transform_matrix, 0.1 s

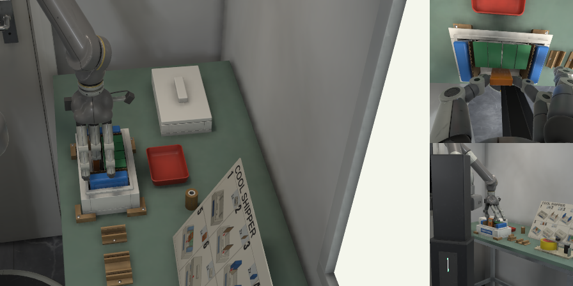R 369 -94 133, -4 -2 -100, -51 -86 3, 44, tips 0 -35 176, 30 111 168, 0 32 178, -30 110 168. Base. Camera -331 -1225 1394, 51 51 -69, 74 -67 4
matrix: 0.859 -0.511 -0.038 0.369 -0.512 -0.859 -0.016 -0.094 -0.025 0.034 -0.999 0.133; gripper: 0.044; thumb: 0.000 -0.035 0.176; index: 0.030 0.111 0.168; middle: 0.000 0.032 0.178; ring: -0.030 0.110 0.168
base: 0.000 0.000 0.000

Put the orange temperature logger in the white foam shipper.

matrix: 0.859 -0.512 -0.034 0.369 -0.512 -0.859 -0.017 -0.094 -0.021 0.033 -0.999 0.115; gripper: 0.029; thumb: 0.000 -0.031 0.175; index: 0.030 0.110 0.168; middle: 0.000 0.027 0.177
